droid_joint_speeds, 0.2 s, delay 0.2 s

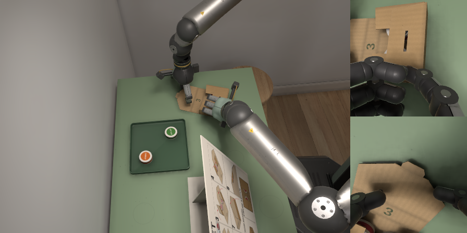R joints 96 18 -131 59 -53 28 -146, 662 -200 14, -2 11 -99, 26 -96 -11, 54, tips 0 -36 131, 23 102 129, 0 36 134, -23 103 129. L joints 64 23 -80 91 -51 -9 123, 537 -102 45, 10 -63 -77, -91 24 -32, 0, tips 0 0 145, 23 -11 108, 0 -11 108, -23 -11 108. Torso joints 779. Camera 642 550 955, 5 -57 -82, -100 0 -6

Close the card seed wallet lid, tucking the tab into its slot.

[0.20, 0.24, 0.12, 0.35, -0.08, 0.06, 0.02, 0.60, 0.000, 0.000, 0.000, 0.000, 0.000, 0.000, 0.000, -0.006, -0.002, 0.000, 0.000, 0.000, 0.00, 0.00, 0.00, 0.00, 0.00, 0.00, 0.00, 0.96, 0.000, 0.000, 0.000, 0.000, 0.000, 0.000, 0.000, 0.000, 0.000, 0.000, 0.000, 0.000, 0.000]
